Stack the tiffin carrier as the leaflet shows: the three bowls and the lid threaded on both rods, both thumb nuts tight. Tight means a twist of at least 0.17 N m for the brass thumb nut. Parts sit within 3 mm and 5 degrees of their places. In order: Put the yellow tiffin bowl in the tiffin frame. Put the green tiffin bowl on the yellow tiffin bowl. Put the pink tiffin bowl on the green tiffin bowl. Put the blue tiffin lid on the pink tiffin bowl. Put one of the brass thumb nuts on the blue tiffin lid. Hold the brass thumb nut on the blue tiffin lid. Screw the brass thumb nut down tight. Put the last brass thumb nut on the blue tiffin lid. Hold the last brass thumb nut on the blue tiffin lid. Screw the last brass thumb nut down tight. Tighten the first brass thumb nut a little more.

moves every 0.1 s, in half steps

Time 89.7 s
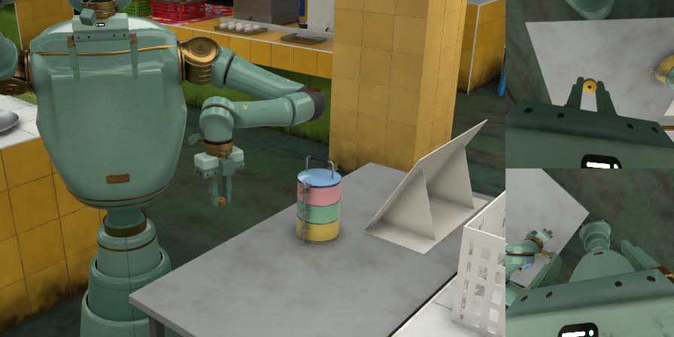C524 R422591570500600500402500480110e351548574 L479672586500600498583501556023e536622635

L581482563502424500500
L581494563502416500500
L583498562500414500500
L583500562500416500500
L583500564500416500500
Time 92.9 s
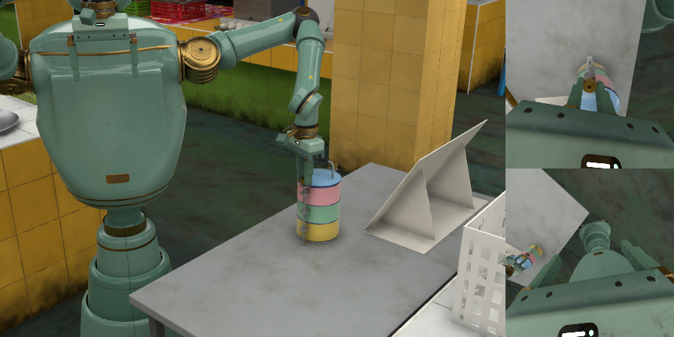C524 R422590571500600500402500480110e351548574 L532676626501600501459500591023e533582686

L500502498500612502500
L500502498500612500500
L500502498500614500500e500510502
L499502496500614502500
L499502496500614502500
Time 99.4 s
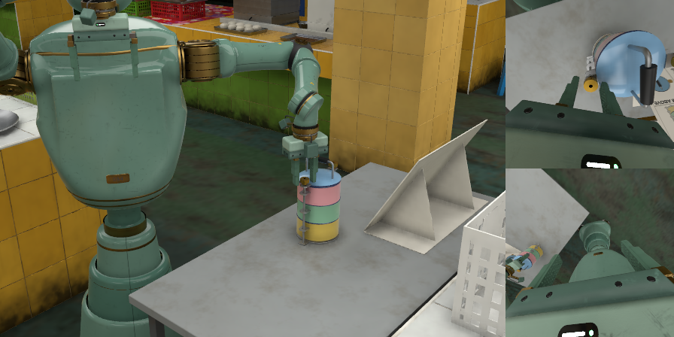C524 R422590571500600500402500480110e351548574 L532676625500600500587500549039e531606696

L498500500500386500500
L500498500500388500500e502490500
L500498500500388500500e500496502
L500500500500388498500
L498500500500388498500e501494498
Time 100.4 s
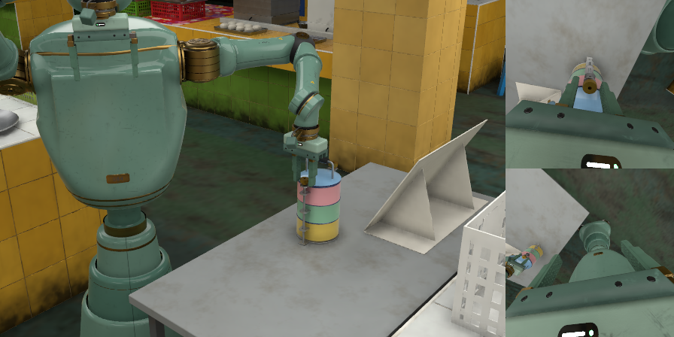C524 R422590571500600500402500480110e351548573 L532677626500600501424499565039e532602695

hold
hold
L499498504
L500500508500500500461
hold
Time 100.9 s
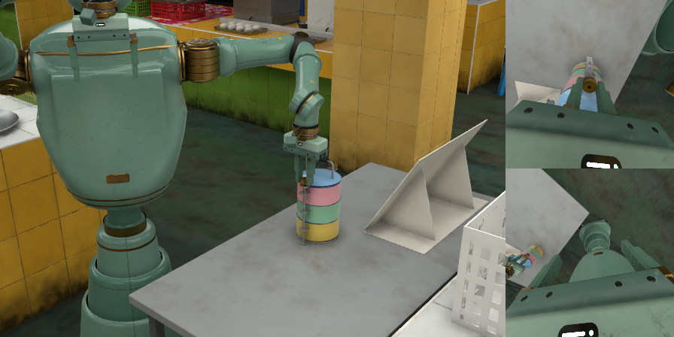C524 R422591570500600500402500480110e351548573 L532677626500600500424500565025e531602696

hold
hold
L500500502500510500500
L500500502500550500500e499508502
L500500502500592500500
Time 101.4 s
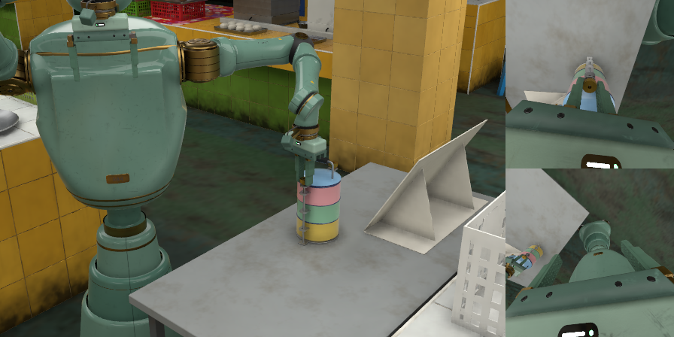C524 R422591570500600500402500480110e351548573 L532677626500600500444500583024e531602696

L500500502500612500500e499508502
L500500502500616500500e497514505
L500500500500614500500
L500500500500614500500e499508504
L500500500500614500500e499514502
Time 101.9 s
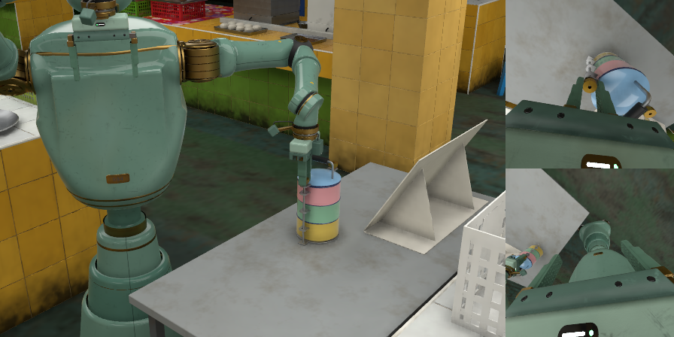C524 R422590571500600500402500480110e351548574 L532677626500600500549500587024e531605696

L500500500500614500500
L500500500500614500500e500508502
L500500500500614500500e496514501
L500500500500616500500e495518503
L500500500500614500500
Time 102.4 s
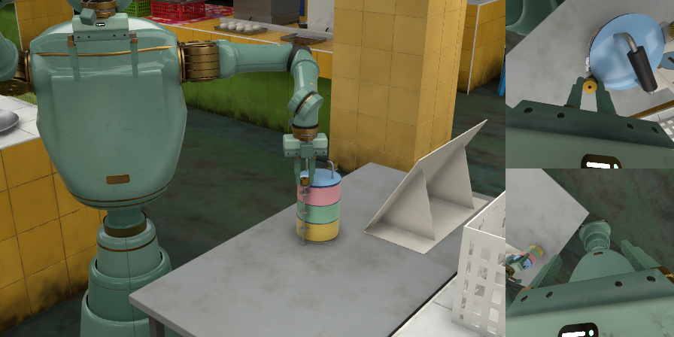C524 R422590571500600500402500480110e351548574 L532677626500600500600500496024e530608697

L500500500502616500500e500506500
L500500498502616500500e499514502
L500500498500614500500
L500500498500614502500e499510502
L500500498500614502500e498516499
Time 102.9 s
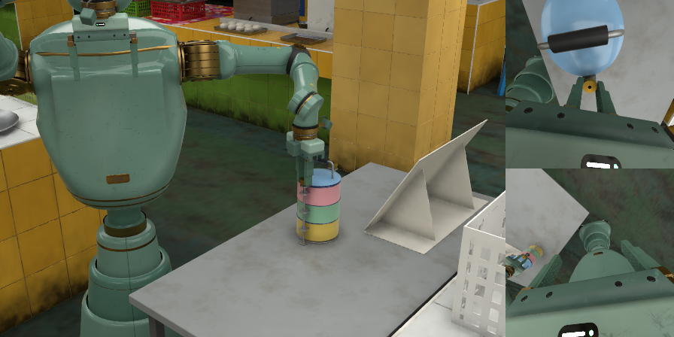C524 R422590571500600500402500480110e351548574 L532677626500600500541500409024e529611697

L500498498500614500500
L500498498500616500500e496516501
L500498498500616500500
L500498498500616500500e497516497
L498498499500614500500
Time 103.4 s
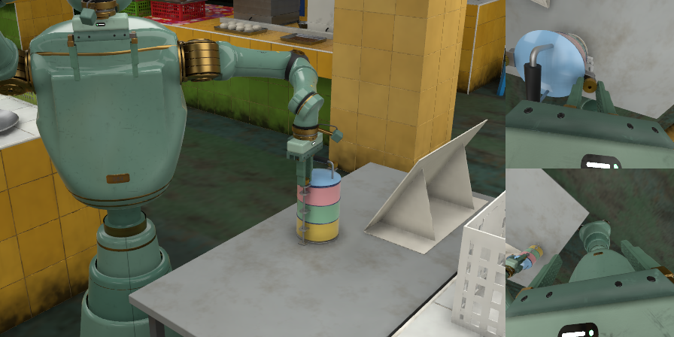C524 R422590571500600500402500480110e351548573 L532677626500600500436500423024e528615698

L497498497500614500500e496518501
L497498497500614500500
L497498497500616502500e497518497
L497498497500610502500
L497498497499584502500e496516499
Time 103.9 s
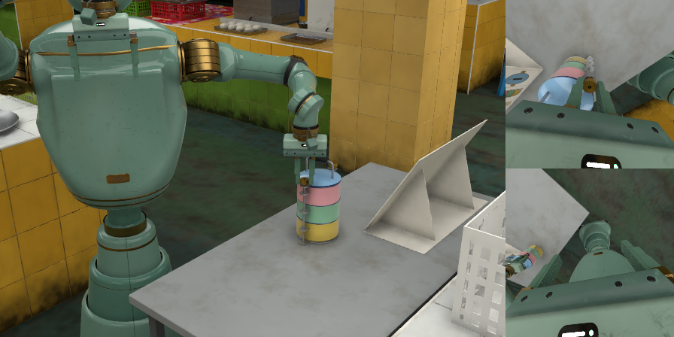C524 R422590571500600500402500480110e351548574 L532677626500600501402500518024e527619697

L497498497499554502500
L497498497498542500500
L497498497500540500500e496516499
L498498499500540502500e478564495
L497498497499534502515e464598488
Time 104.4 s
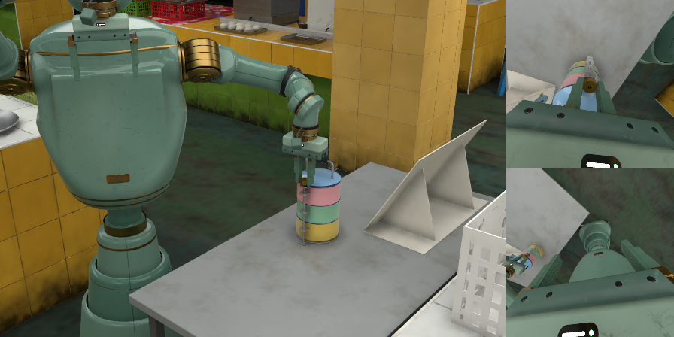C524 R422591570500600500402500480110e351548574 L532677626500600501417499555025e525627697

L497498497498518500500e474568488
L498500499
hold
L500500500500482500500
L500500500500436500500e505486505
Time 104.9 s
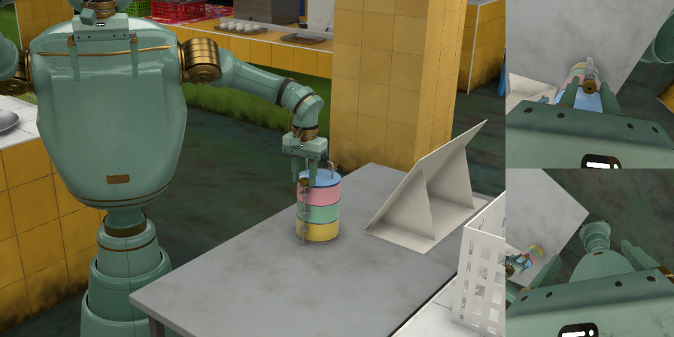C524 R422590571500600500402500480110e351548574 L532677625500600500413500549039e522635696

L500498502500398500500e508478506
L500498502500384500500
L500500500500382498500e511472503
L498500500500384498500
L498498500498384500500e507476502
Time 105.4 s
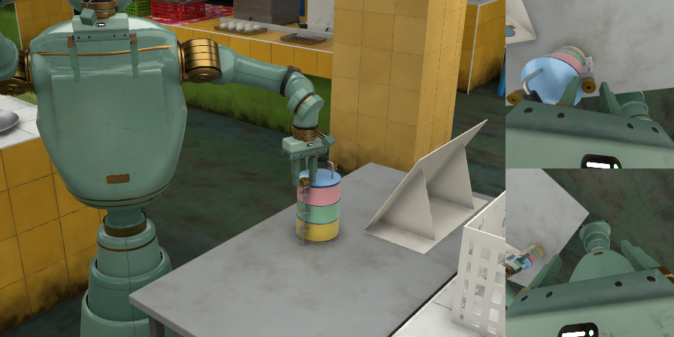C524 R422591570500600500402500480110e351548573 L532677626500600500417500444039e525627697

L500498502498384500500e505480503
L500500502500384500500e507480502
L500500500500384500500e506482501
L500498500500384500500e506480501
L500498502500384500500e506478501
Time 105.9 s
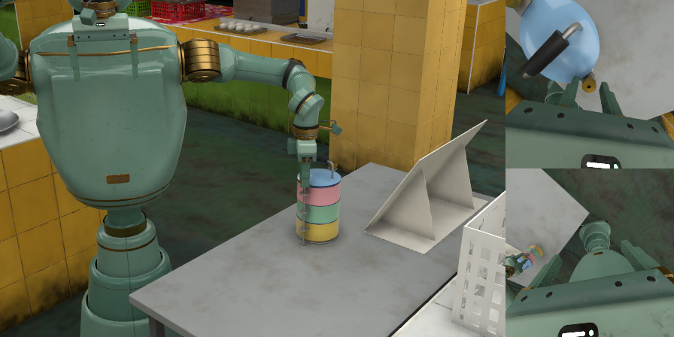C524 R422591570500600500402500480110e351548574 L532677626500600500514500401039e526622698

L499500502502384500500e506482501
L499500502502386500500
L500498500500384498500e506480499
L500498500500384498500e504484501
L500498500500384500500e504486501
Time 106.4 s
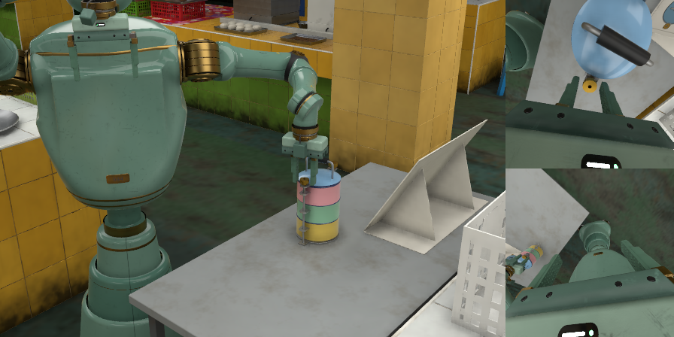C524 R422591571500600500402500480110e351548573 L532677626501600500595499469039e528616698

L500500502500382500500
L500500502500384500500e504484499
L499500502500386500500e501494498
L498498500500384500500
L500498500500384500500e504486499
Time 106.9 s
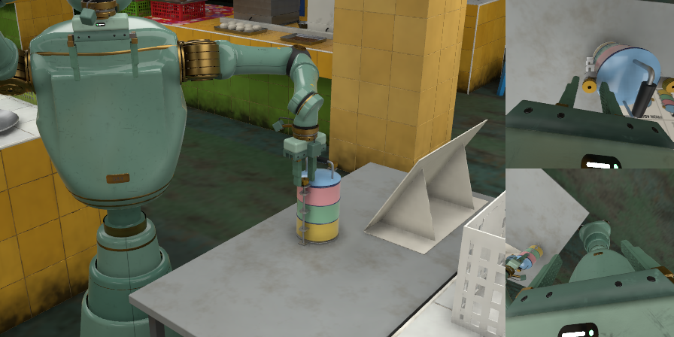C524 R422590571500600500402500480110e351548573 L532677626500600501570499572039e529612697

L500500500500384500500
L500500500500384498500e502488501
L499500502500384498500
L499498502498384500500e499494502
L500498500498404500500
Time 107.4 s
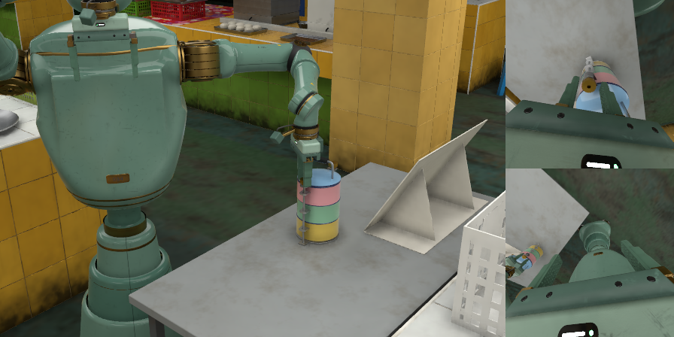C524 R422591570500600500402500480110e351548573 L532677626500600500476500597039e530609697

L500500500500448500500
hold
hold
L498498500500500500461
hold
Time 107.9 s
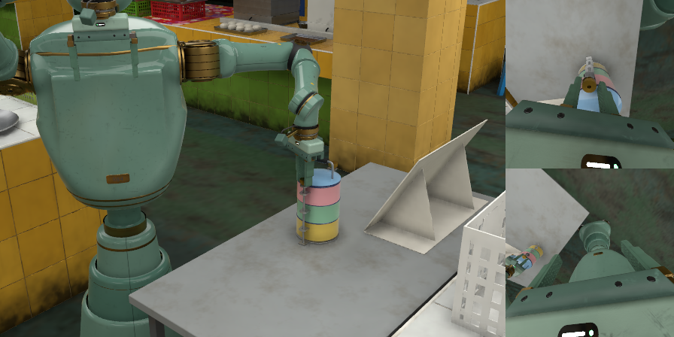C524 R422590571500600500402500480110e351548574 L532677626500600500454500589023e530608697

hold
L500500502
L500500502500504500500
L500500502500540500500e497510503
L500500500500588500500
L500500500500610500500e498514499
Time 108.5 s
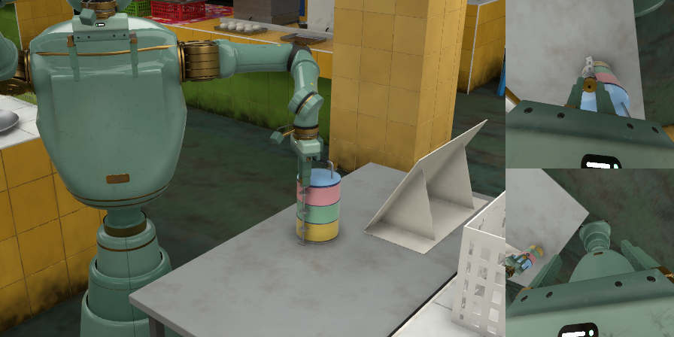C524 R422590570500600500402500480110e351548573 L532677626500600500486500599023e530609697

L500500500500614500500
L500500500500616500500e498512499
L500500500500616500500e496516501
L500500500500618500500
L500500500500616500500e496516501
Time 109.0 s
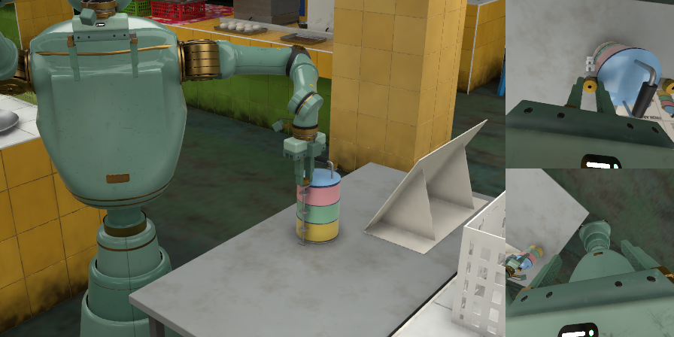C524 R422591571500600500402500480110e351548573 L532677626500600500583500556023e529612698

L500500500500616500500
L500500500500616500500e496514501
L500500500500616500500e496516499
L500500500500616500500e496516499
L500500498500616500500e496518499
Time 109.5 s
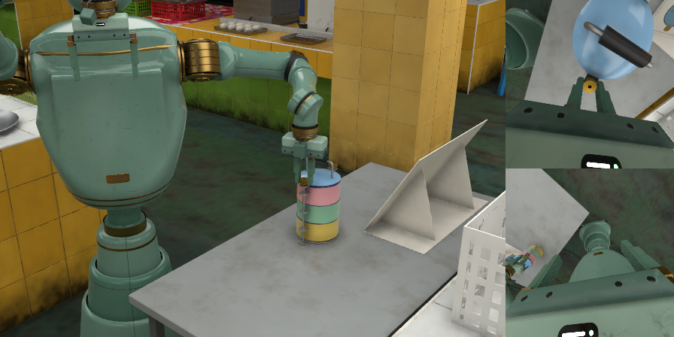C524 R422590571500600500402500480110e351548573 L532677626500600500587499450023e528616698

L500500498500616500500e496518499
L500500498500616500500e495520497
L500500498500618500500e495520497
L501500498500616500500e495520497
L500500498500616500500e495520495
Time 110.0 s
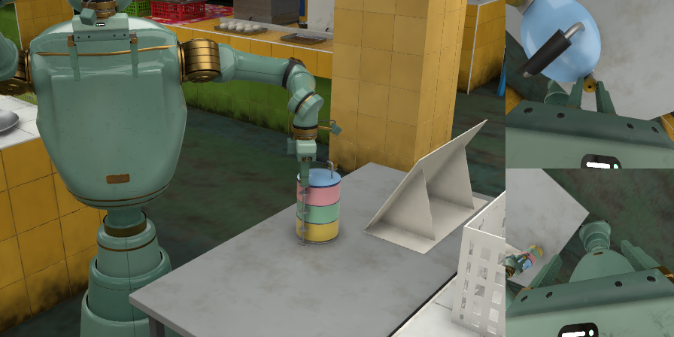C524 R422590571500600500402500480110e351548574 L532677626500600500493500400023e526622698

L500500498500616500500e493522498
L500500498500616500500e493524496
L499500496500616500500e493524498
L499500496500616500500e493524496
L499500496500616500500e491526496
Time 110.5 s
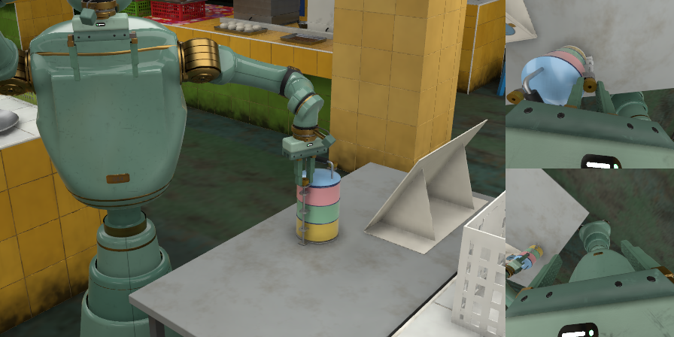C524 R422590571500600500402500480110e351548573 L532677626500600501412500453023e524628697

L499500496499614502500e491526496
L499500496499616502500e490528494
L499500496500614502515e490530492
L499500496500576500500
L498500499498528500500
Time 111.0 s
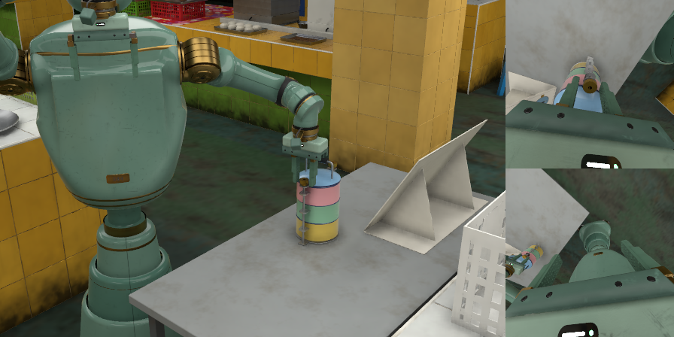C524 R422590571500600500402500480110e351548574 L532677625500600501416500554038e522634695

hold
L500498502500498500500
L500498500500462500500e506488501
L500500500500414500500e509478504
L500500502500392500500e510474506
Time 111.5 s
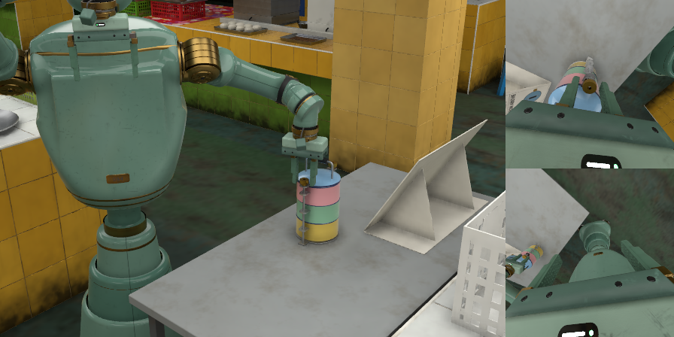C524 R422591570500600500402500480110e351548573 L532677625500600500408500540038e523632696

L500498502500388500500e510474506
L498498500500388500500e509476504
L498500500500386498500
L500500500500386498500e507478504
L500498500500388500500
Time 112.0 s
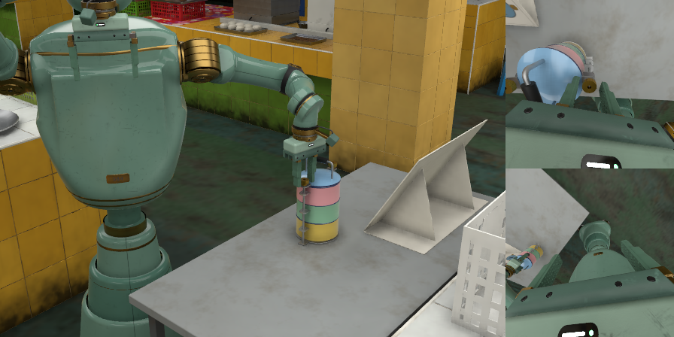C524 R422591570500600500402500480110e351548573 L532677626500600500429500429038e525625697

L500498500500390500500e507480502
L500500502500388500500e503486503
L500500502500388500500e505482503
L500498500500390498500e506480501
L498498500500388498500e504484501
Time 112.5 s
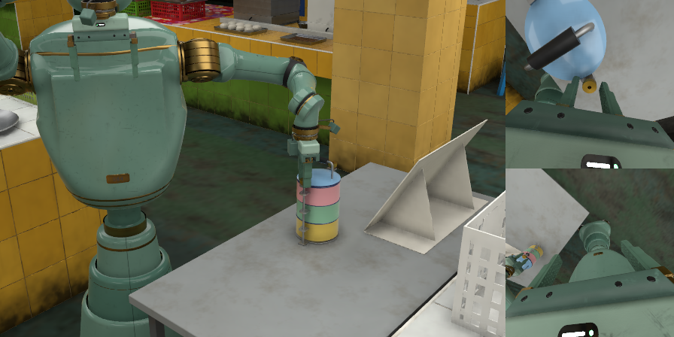C524 R422591571500600500402500480110e351548573 L532677626500600500529500404038e527620698

L499500502500388500500
L500500502500388500500e506482499
L500498500500386500500e504486501
L500498500500388500500e504488499
L500500502500388500500
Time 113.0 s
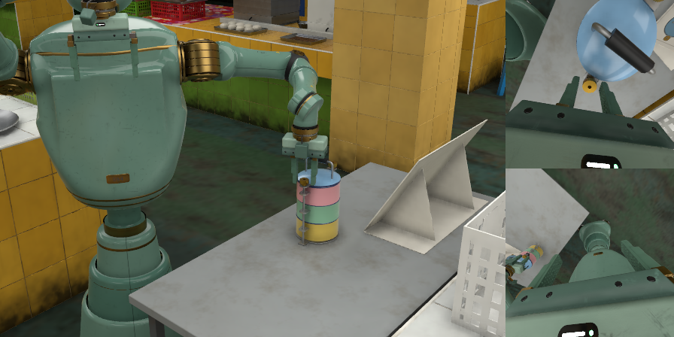C524 R422590570500600500402500480110e351548574 L532677626500600500598500481038e528615698

L500500502500386500500e504486499
L498500500500386500500
L498498500500388500500e503488497
L499498502500388500500
L500500502500388500500e502488501
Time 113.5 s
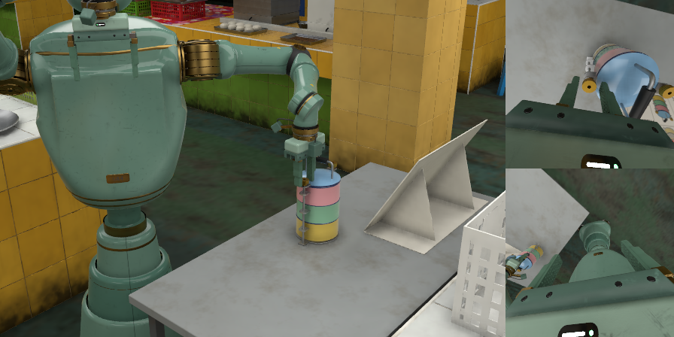C524 R422590570500600500402500480110e351548573 L532677626500600501562499578038e529611697

L500500500500388500500e502494500
L500498500500388498500
L500498500500388498500e502486501
L498500500500386500500e502494500
L499500502500392500500
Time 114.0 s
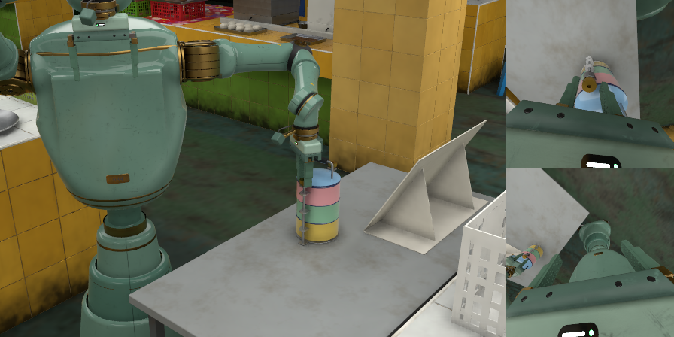C524 R422591571500600500402500480110e351548574 L532677626500600501459499591038e530608697

L500498502500426500500
L500498500500472500500e500500502
hold
hold
L500500500500500500462
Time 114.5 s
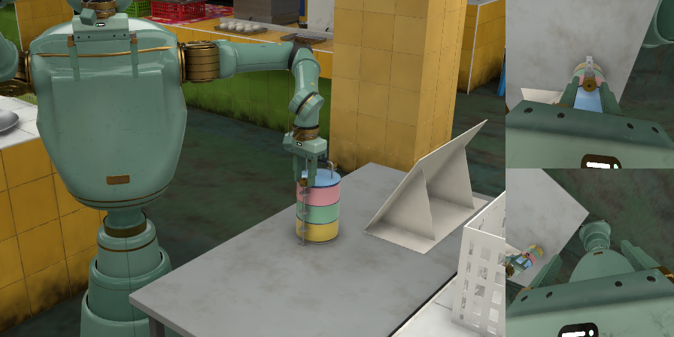C524 R422590570500600500402500480110e351549574 L532677626500600501432499573038e530607697

hold
hold
hold
L498500500500504500500
L498500500500540500500
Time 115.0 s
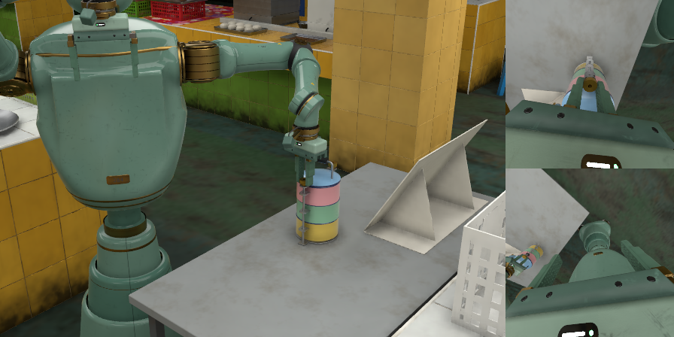C524 R422591570500600500402500480110e351549574 L532677626500600501436499577024e530607696

Re500500498 L498500500500584500500e497510503
L498500500500608500500
L498500500500614500500e497512503
L496500501500614500500e496516501
L498500500500614502500e497512505
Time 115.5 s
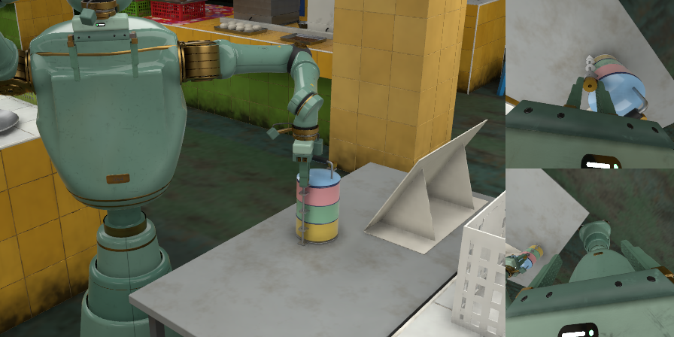C524 R422591570500600500402500480110e351548573 L532677626501600500533500594024e530610697

L498500500500614502500e497514503
L499500502500612500500
L499500502500614500500e496512501
L499500502500614500500e494520501
L500500502500612500500
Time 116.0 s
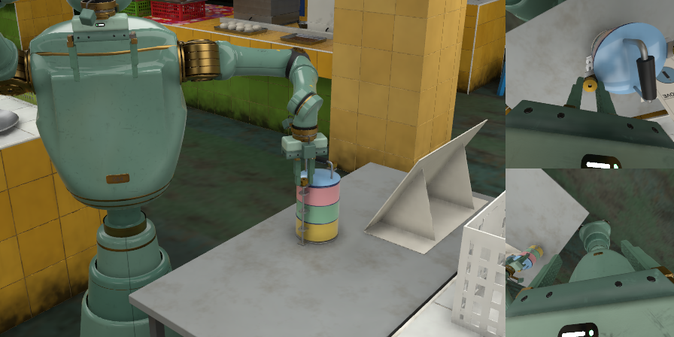C524 R422591570500600500402500480110e351548573 L532677626500600500599500514024e529614697

L500500502502614500500e498514499
L502500501502612500500
L502500501500614500500e495516503
L502500501500614500500e494518501
L502500501502614500500e496520499
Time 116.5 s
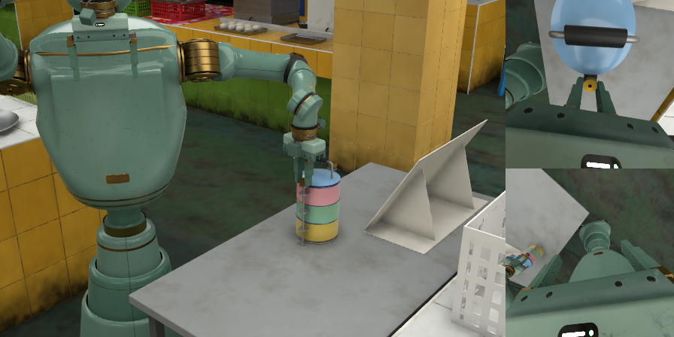C524 R422590570500600500402500480110e351548573 L531677626500600500559500419024e528617698

L504500501502614500500
L504500501500614500500e494520499
L504500501500612500500e492524500
L504500499500612500500e494522499
L502500500500612500500e495518497
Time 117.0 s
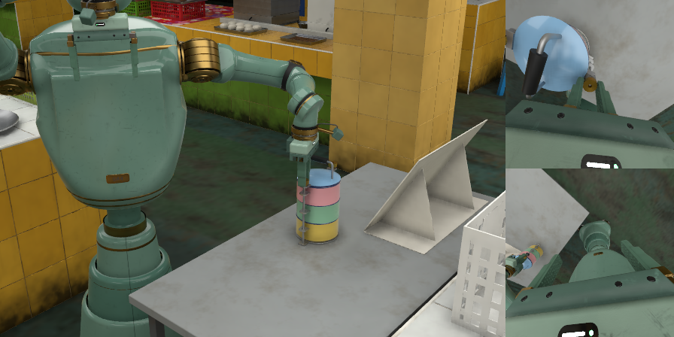C524 R422590571500600500402500480110e351548573 L531677626500600500456500410024e526623698

L502500500500612500500e494520499
L501500498500614500500e492526500
L501500498500614500500
L501500498498614500500e491524496
L500500498498614500500e487532497
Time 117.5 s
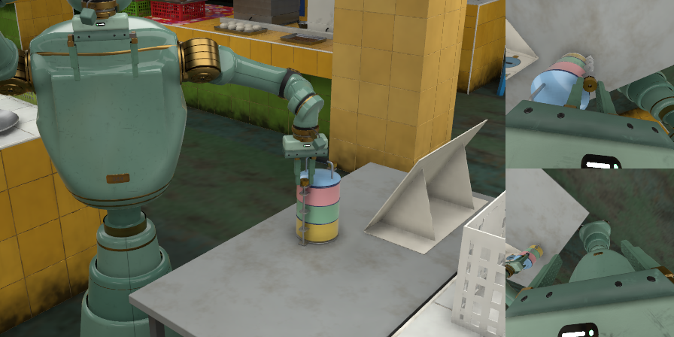C524 R422590571500600500402500480110e351548573 L532677626500600501401500488024e524629697

L499500496498612500500e488530495
L499500496500610502515e486540491
L497500495499574502500
L497500497498528500500
hold
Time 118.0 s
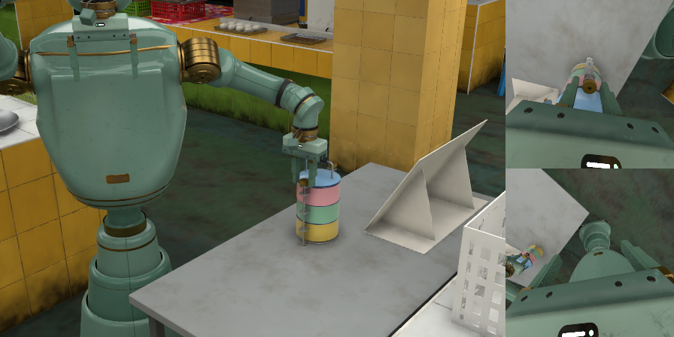C524 R422591570500600500402500480110e351548573 L532677625500600500420500560039e521636695

L500498502500496500500e498506499
L500498502500460500500e502496501
L500498500500414500500e510478506
L500500500500392500500e512470507
L500500502500388500500e510472506
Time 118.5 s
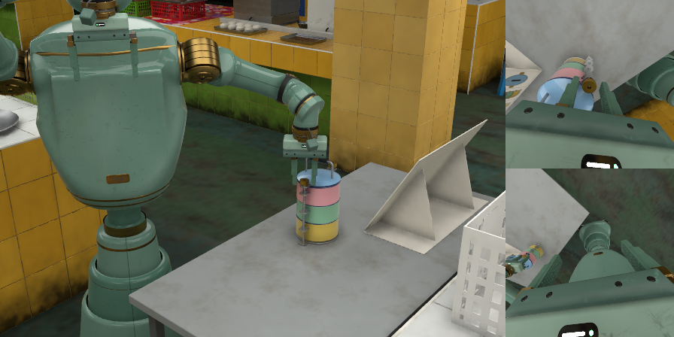C524 R422590570500600500402500480110e351548573 L532677625500600500400500510039e523632696

L500498502500388498500e508476506
L498498500500388498500e509476502
L498500500500388500500e509476502
L500500500500386500500e509476502
L500498502500386500500e508476500
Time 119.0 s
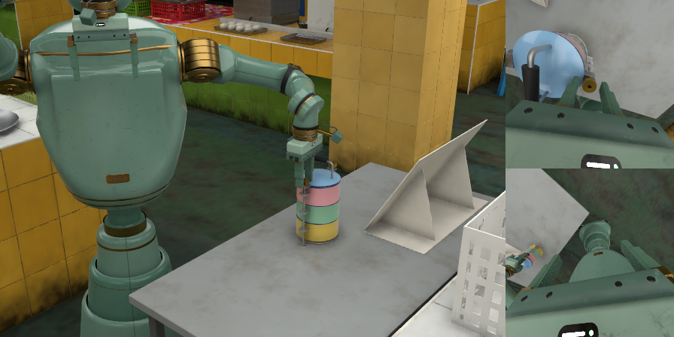C524 R422590570500600500402500480110e351548573 L532677626500600500454500411039e525625697

L500498502500388500500e507478502
L500500500500386498500e506480501
L500500500500386498500e506480501
L498498500500386500500e506482501
L500498502500388500500
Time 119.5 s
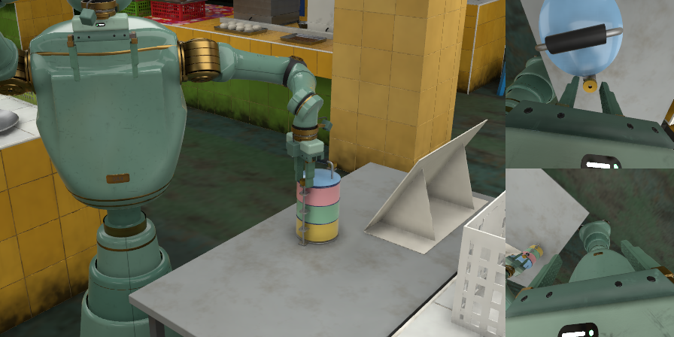C524 R422591570500600500402500480110e351548573 L532677626500600500558500419039e527620698

L500500502500388500500e506482499
L500500500500388500500e504490499
L500498500500388500500
L500498500500388500500e505484497
L499500502500386500500
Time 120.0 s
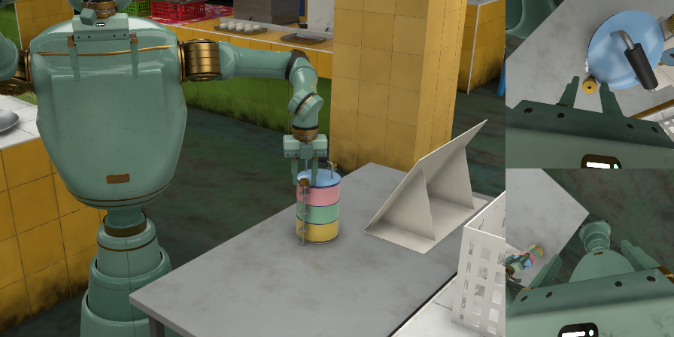C524 R422590570500600500402500480110e351548573 L532677626500600500599500513039e528615697

L499500502500388500500e502488501
L498500500500388500500
L500498500500388500500e502490501
L500498500500386500500
L498500500500386498500e502492500
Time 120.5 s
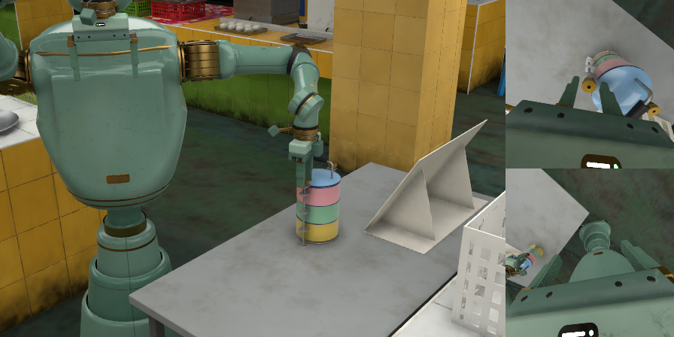C524 R422590570500600500402500480110e351548573 L532677626500600501544500590039e530611697

L499500502500388498500
L500498500498386500500e500490502
L500498500500388500500
L500500500500392500500e503490495
L498500500500426500500
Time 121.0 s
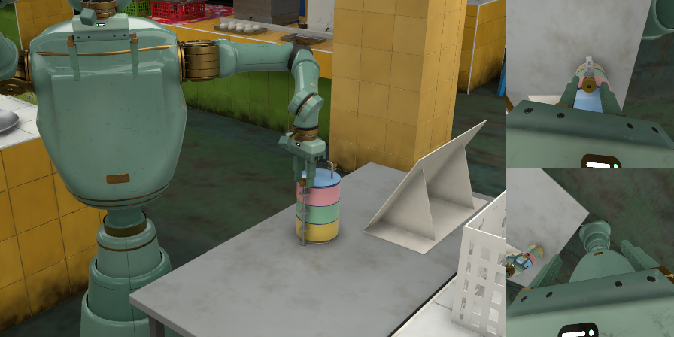C524 R422591570500600500402500480110e351548573 L532677626500600501436499577039e530608696

hold
L500498502500496498500
hold
L500500500500500500500
hold
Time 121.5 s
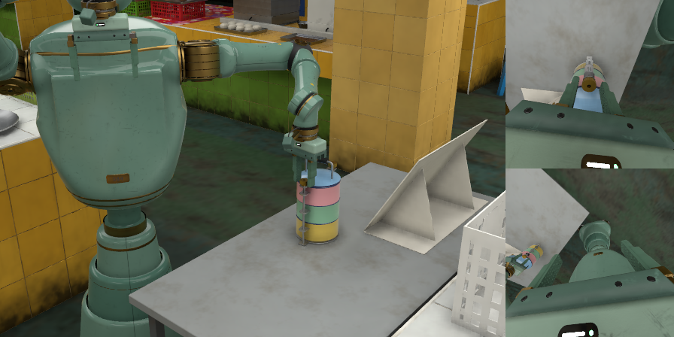C524 R422590571500600500402500480110e351548573 L532677626500600500432500573039e530607697

hold
L500498498500500500493
hold
L500500500500500500493
hold
